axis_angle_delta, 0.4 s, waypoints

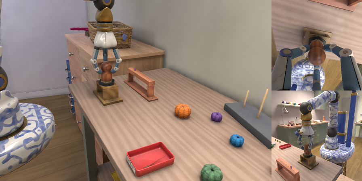R 449 4 126, 0 0 -100, -38 -93 0, 42, tips 0 -29 147, 25 14 147, -25 14 147. Base. Camera 135 -683 391, 50 75 -43, 84 -54 3

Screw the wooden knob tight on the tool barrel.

position: 0.0 0.0 0.0; rotation: 0.00 0.00 1.00 50.4; gripper: 4.2; thumb: 0.0 0.0 0.0; index: 0.0 0.0 0.0; middle: 0.0 0.0 0.0
base: 0.0 0.0 0.0
